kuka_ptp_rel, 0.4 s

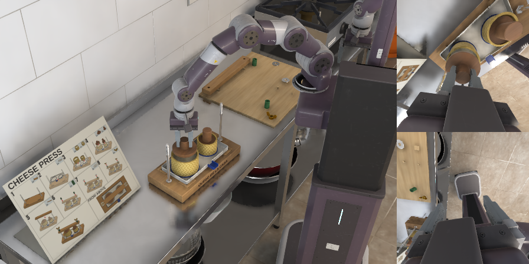R joints -47 7 18 114 0 40 47, 281 48 300, 0 0 -100, 0 -100 0, 94. L joints 125 44 21 73 -2 42 -108, -215 582 169, -2 -1 -100, 26 -97 0, 33. Torso joints 821. Base. Camera -1521 171 1361, 74 20 -64, 27 -96 0

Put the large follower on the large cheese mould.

L: PTP_REL {A1 -0.03, A2 0.79, A3 0.36, A4 -0.23, A5 -0.03, A6 -0.91, A7 0.08}
L: GRIP(22.6)
